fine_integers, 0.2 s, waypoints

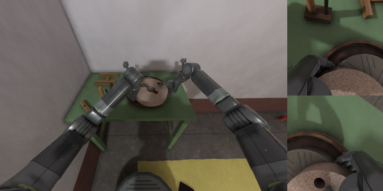R 662 -121 93, 14 87 -47, 18 -49 -85, 48, tips 18 25 123, 22 92 125, 3 85 126, -13 84 122, -28 89 108. L 623 34 97, 57 -52 -64, 9 -73 68, 96, tips 15 12 123, 20 -101 125, 6 -100 126, -11 -100 124, -28 -96 105. Base. Camera 147 13 551, 69 -1 -73, -1 -100 1
66239,-12088,9284,-20680,-1002,-2614,4849,1787,2501,12301,2212,9206,12466,347,8494,12613,-1276,8387,12161,-2839,8898,10768,62270,3442,9700,23284,3918,6873,9600,1502,1234,12296,1999,-10138,12521,569,-10038,12579,-1112,-9999,12398,-2757,-9575,10543,0,0,0

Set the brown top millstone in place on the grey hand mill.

66298,-11886,9346,-20768,-1002,-2541,5029,1877,2636,12309,2211,9561,12471,399,8795,12614,-1283,8690,12160,-2737,9211,10771,62125,3511,10214,23239,3937,6814,8257,1501,1195,12310,1776,-9100,12746,613,-10244,12580,-1181,-10210,12279,-2565,-9019,10737,19,5,4
